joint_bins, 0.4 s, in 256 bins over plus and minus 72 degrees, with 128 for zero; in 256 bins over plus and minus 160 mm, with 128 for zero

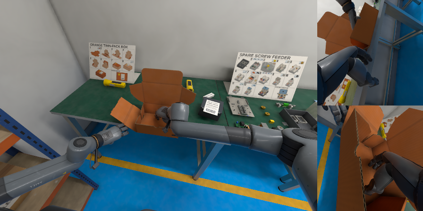R joints 64 40 -82 105 32 -51 40, 568 52 820, 22 -12 -97, 61 79 5, 70, tips 15 2 123, 27 87 125, 6 89 124, -16 90 121. L joints -25 75 -20 119 -44 -5 67, 455 282 786, 55 11 -83, -59 75 -30, 59, tips 17 -9 124, 27 -85 125, 6 -84 125, -16 -86 121. Torso joints 593. Base. Head 9 43. Camera 130 13 1353, 72 12 -68, 16 -99 0

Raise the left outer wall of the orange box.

128 128 128 128 128 128 128 181 128 128 128 128 128 128 128 128 128 128 128 128 133 134 129 130 133 131 130 159 128 128 128 128 128 128 128 128 128 128 129 128 128 128 128 128 128 128
